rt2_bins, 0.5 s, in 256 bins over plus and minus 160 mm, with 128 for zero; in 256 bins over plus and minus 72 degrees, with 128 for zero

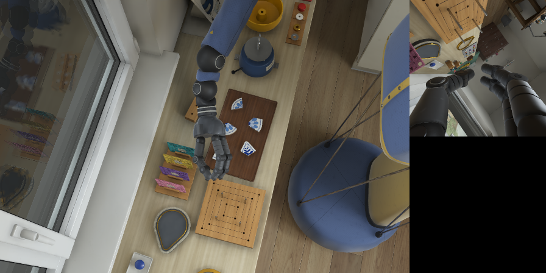R 603 215 208, -22 93 -29, -79 1 62, 13, tips 0 -19 177, 15 17 178, -15 17 179. Camera 506 577 1625, 9 -32 -94, -99 -15 -5

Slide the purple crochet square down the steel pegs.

0 163 124 128 105 84 169 233 128 128 128 128 128 128 128 128 128
